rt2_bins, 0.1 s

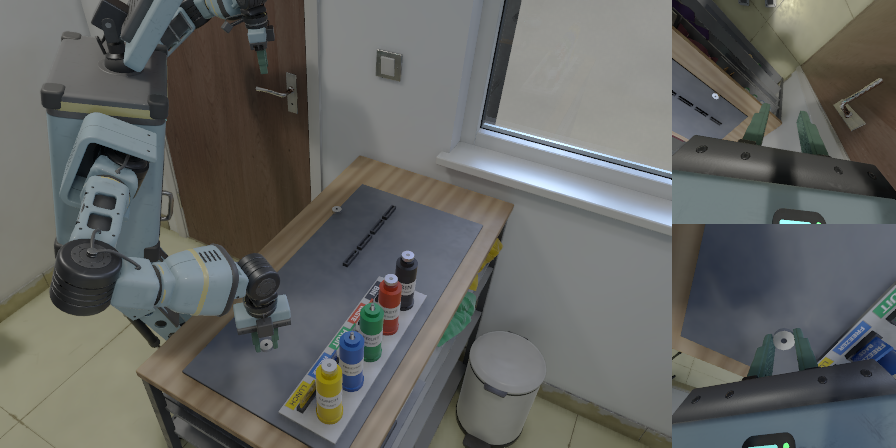R 272 -519 67, 0 0 -100, 100 2 0, 27. L 403 267 359, 8 -1 -100, 17 99 0, 39. Base. Camera 242 -1277 1025, 18 75 -64, 97 -24 0

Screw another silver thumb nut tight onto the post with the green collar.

0 142 125 139 128 128 139 206 128 128 128 128 128 128 165 128 128 128
